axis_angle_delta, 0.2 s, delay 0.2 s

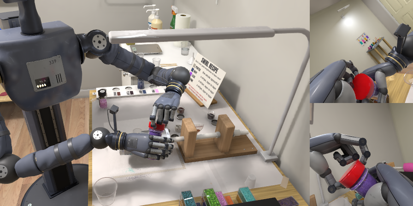R 554 210 214, 31 87 -38, 85 -8 51, 35, tips 15 20 125, 21 70 126, 4 71 125, -13 72 122, -28 72 109. L 528 191 261, 32 -45 -84, -34 77 -54, 31, tips 16 -14 110, 17 -75 107, 6 -45 63, -10 -43 56, -22 -42 51. Base. Camera 1021 -251 811, -63 54 -56, 64 77 3

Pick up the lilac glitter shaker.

right position: 0.0 0.0 0.0; gripper: 0.8; thumb: 0.2 2.3 -0.6; index: -0.1 -1.2 -0.3; middle: 0.0 -0.7 -0.2; ring: 0.0 -0.6 -0.1; little: 0.0 -0.5 0.0
left position: -0.1 -0.1 0.0; gripper: 1.5; thumb: 0.4 -2.9 -0.7; index: 0.4 2.3 -1.3; middle: 0.0 0.0 0.0; ring: 0.0 0.0 0.1; little: 0.1 0.1 0.1
base: 0.0 0.0 0.0
